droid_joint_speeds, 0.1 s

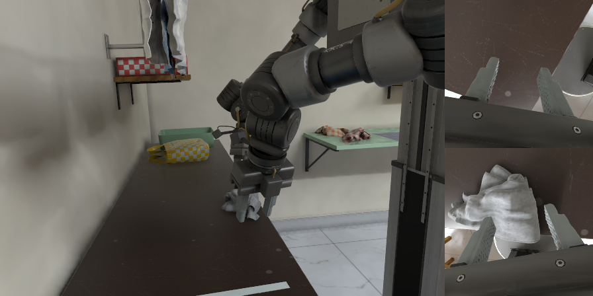R joints 33 29 -61 101 -70 -47 125, 419 -138 873, 17 22 -96, 15 -97 -19, 64. L joints 48 38 -77 98 -58 -22 55, 456 169 901, 8 -36 -93, -97 -23 0, 50. Torso joints 929. Base. Camera 605 752 1162, -15 -97 -20, -99 16 -4

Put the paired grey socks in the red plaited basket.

[-0.08, -0.07, 0.02, -0.10, 0.10, -0.09, 0.14, 0.42, 0.00, 0.00, 0.00, -0.01, 0.00, 0.00, 0.00, 0.54, 0.000, 0.000, 0.000, 0.00]
